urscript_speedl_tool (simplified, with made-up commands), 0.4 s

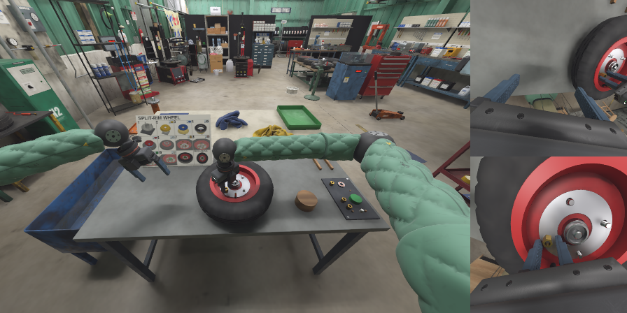R -36 542 444, 0 100 0, 72 0 69, 27. L -323 459 441, 34 94 1, 94 -34 -1, 110. Base. Camera 1427, 0 63 77, 100 0 0

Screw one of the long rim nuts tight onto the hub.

right: speedl(in_tool([0.000, 0.000, 0.000, 0.01, 0.00, -0.01]), a=5)
right: rq_move(255)
left: speedl(in_tool([0.000, 0.000, 0.000, 0.00, 0.00, 0.00]), a=5)
left: rq_move(0)
set_base([0.000, 0.000, 0.000])
